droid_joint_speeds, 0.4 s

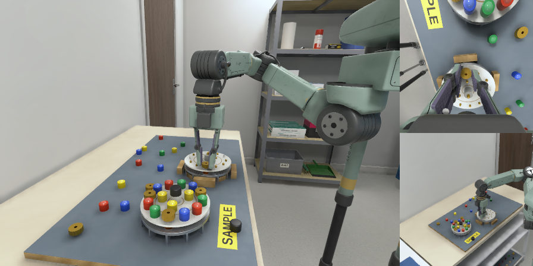R joints 57 113 -78 124 -64 86 164, 595 66 83, 0 0 -100, 100 -9 0, 22. Torso joints 619. Base. Camera 542 596 315, 13 -95 -28, -99 -14 2

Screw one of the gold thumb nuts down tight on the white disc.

[0.00, 0.00, 0.01, 0.00, 0.00, 0.01, -0.01, 0.69, 0.000, 0.000, 0.000, 0.000]
